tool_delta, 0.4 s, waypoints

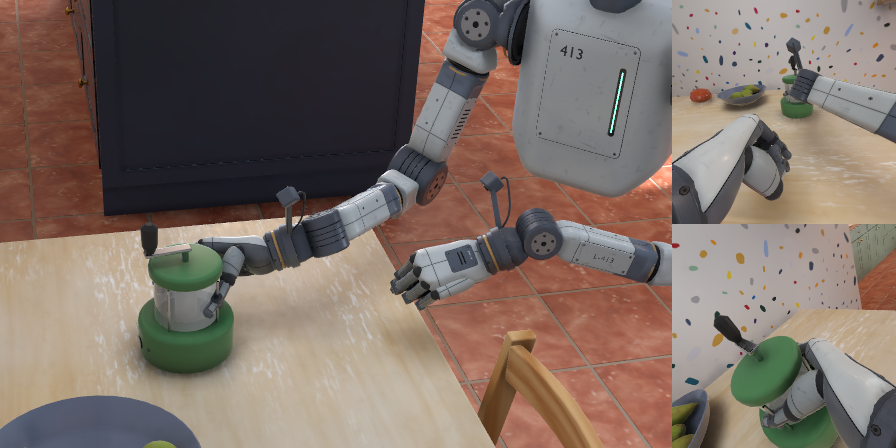R -165 914 1322, -58 42 -70, -77 -1 63, 83, tips 14 -5 124, 20 93 126, 3 93 125, -13 93 122, -28 105 102. L 147 928 1382, -53 78 32, 77 29 57, 0, tips 21 -44 81, 17 -51 124, 6 -44 75, -10 -40 66, -22 -38 60. Camera 1747, 3 51 86, 100 -6 0

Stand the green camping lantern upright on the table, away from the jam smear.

R531502467515501495485t502541500i500473499m501486499r501491500l499498501 L505494509500502501500t500500500i497501499m500500500r500500500l500500500
